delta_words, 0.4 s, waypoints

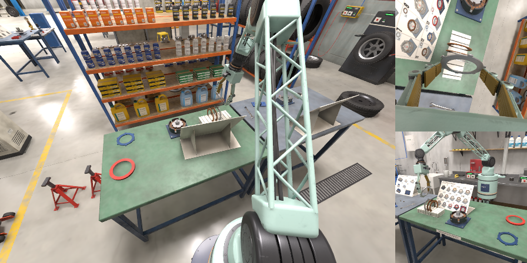R 193 624 1002, -21 97 8, -46 -17 87, 127. Base. Camera 1712, 0 71 71, 100 0 0

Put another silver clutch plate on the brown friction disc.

R left 141 down 13 near 49 tipaway 10 tipright 25 close 6
